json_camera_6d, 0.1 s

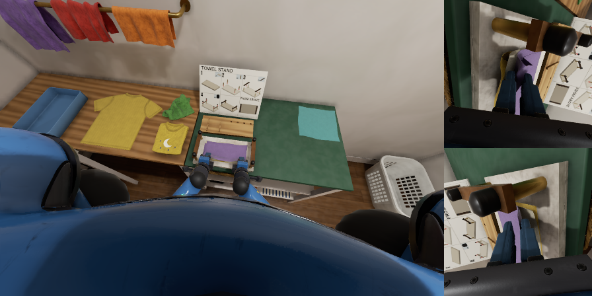R 107 70 819, 12 -39 91, -9 91 41, 13. L -78 46 833, 12 -40 91, 10 -91 -41, 13. Base. Head 8 64. Camera 824, 0 -44 -90
{"right": {"position": [0.107, 0.070, 0.819], "rotation": [0.989, 0.130, -0.071, -0.090, 0.910, 0.405], "gripper": 0.013}, "left": {"position": [-0.078, 0.046, 0.833], "rotation": [-0.988, -0.139, 0.064, 0.101, -0.905, -0.412], "gripper": 0.013}, "base": [0.000, 0.000, 0.000], "head": [0.139, 1.118]}

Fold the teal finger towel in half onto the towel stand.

{"right": {"position": [0.107, 0.071, 0.817], "rotation": [0.989, 0.130, -0.071, -0.090, 0.910, 0.405], "gripper": 0.013}, "left": {"position": [-0.078, 0.047, 0.830], "rotation": [-0.988, -0.139, 0.065, 0.101, -0.909, -0.404], "gripper": 0.013}, "base": [0.000, 0.000, 0.000], "head": [0.139, 1.118]}
